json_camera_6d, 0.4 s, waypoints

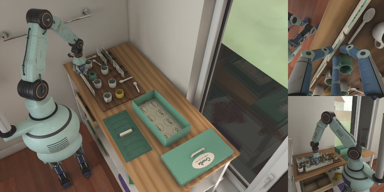R -461 -180 1793, -3 69 72, 85 -37 39, 20, tips 0 -17 147, 16 9 147, -16 9 147. Base. Camera 1274, 0 -68 -73
{"arm": {"position": [-0.461, -0.180, 1.793], "rotation": [-0.534, -0.622, 0.573, 0.845, -0.366, 0.389], "gripper": 0.020, "thumb": [0.000, -0.017, 0.147], "index": [0.016, 0.009, 0.147], "middle": [-0.016, 0.009, 0.147]}, "base": [0.000, 0.000, 0.000]}

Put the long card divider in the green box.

{"arm": {"position": [-0.462, -0.170, 1.803], "rotation": [-0.534, -0.623, 0.571, 0.845, -0.368, 0.389], "gripper": 0.005, "thumb": [0.000, -0.009, 0.147], "index": [0.009, 0.006, 0.147], "middle": [-0.009, 0.006, 0.147]}, "base": [0.000, 0.000, 0.000]}
